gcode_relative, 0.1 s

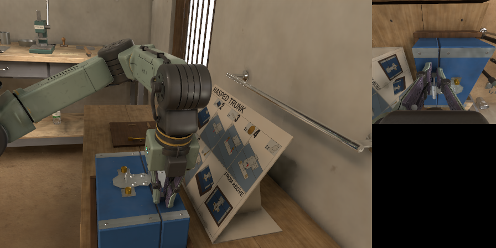R 594 -189 949, 0 25 -97, -100 1 0, 11. Base. Camera 463 -650 1298, 31 87 -38, 95 -30 10

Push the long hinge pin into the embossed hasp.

G91 G1 X0.1 Y2.8 Z-0.1 A0.0 B0.0 C0.0 S0.0
